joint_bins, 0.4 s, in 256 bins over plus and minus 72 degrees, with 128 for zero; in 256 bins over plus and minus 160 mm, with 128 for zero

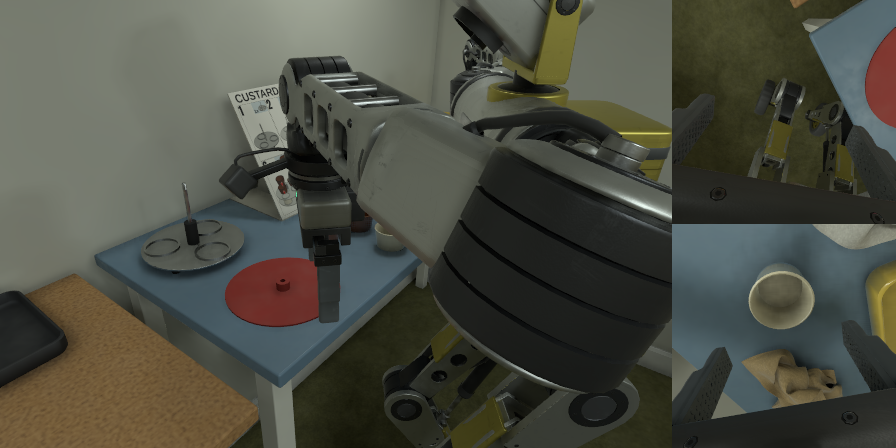R joints 84 127 -86 47 -98 84 -123, -115 -795 111, -18 -17 -97, 70 -72 0, 92. L joints 122 61 -102 131 -68 92 -100, 310 210 171, 0 0 -100, 18 -98 0, 110. Torso joints 349. Base. Camera 276 634 463, 4 -89 -46, -100 -4 0

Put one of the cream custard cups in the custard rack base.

134 127 120 127 128 123 128 221 128 128 128 128 128 128 128 255 128 128 128 128
